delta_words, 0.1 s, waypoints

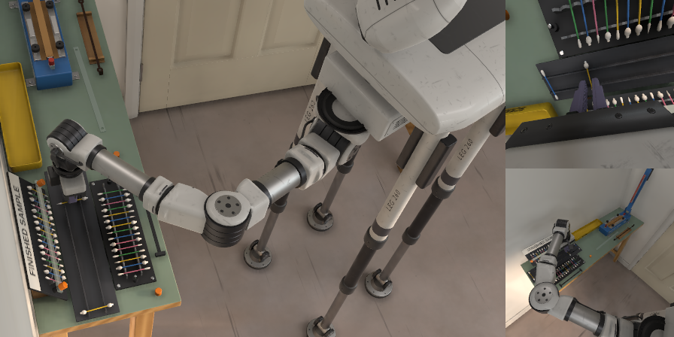R -174 1596 930, -1 100 0, 33 1 -94, 10. Camera 2441, 13 83 54, 99 -15 0

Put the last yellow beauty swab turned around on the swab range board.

R right 1 down 17 tipaway 0
